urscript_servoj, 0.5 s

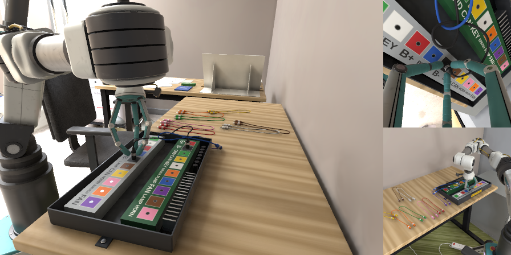R joints 120 68 -101 141 -86 112 8, 311 -318 56, -11 -39 -91, -41 -82 40, 18, tips 0 -16 199, 13 7 199, -13 8 199. Torso joints 151. Base. Camera 187 -887 346, 44 82 -36, 89 -46 2
servoj([2.1001, 1.1887, -1.7713, 2.4560, -1.5052, 1.9463, 0.1332])
rq_move(229)
set_thumb([0.000, -0.016, 0.199])
set_index([0.013, 0.007, 0.199])
set_middle([-0.013, 0.008, 0.199])
set_torso([0.151])
set_base([0.000, 0.000, 0.0000])

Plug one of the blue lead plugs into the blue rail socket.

servoj([2.2200, 1.1830, -1.7354, 2.3934, -1.3837, 1.9868, 0.1101])
rq_move(222)
set_thumb([0.000, -0.018, 0.199])
set_index([0.015, 0.009, 0.199])
set_middle([-0.015, 0.008, 0.199])
set_torso([0.152])
